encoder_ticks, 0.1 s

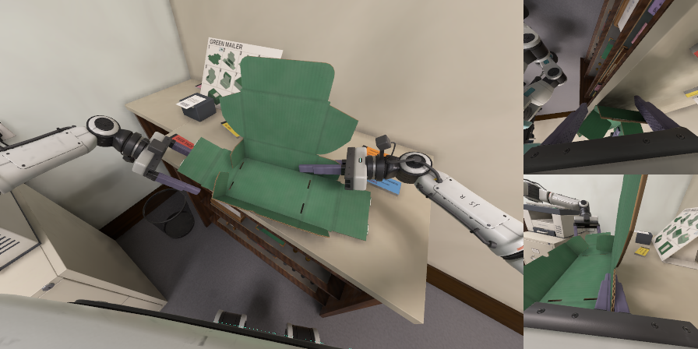R joints 47 45 -54 88 -58 48 -67, 543 -60 64, 21 92 -34, 97 -24 -3, 3. L joints 57 67 -65 85 128 -66 -83, 492 263 29, 12 -76 -64, 99 12 5, 110. Torso joints 280. Base. Camera 149 12 447, 66 10 -74, 15 -99 0
2580,2555,1436,3048,1390,2591,1285,3,2696,2816,1304,3016,3505,1292,1105,110,280,0,0,2048

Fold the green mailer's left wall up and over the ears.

2550,2537,1435,3021,1386,2581,1245,4,2674,2937,1311,3247,3435,1463,1201,110,280,0,0,2048
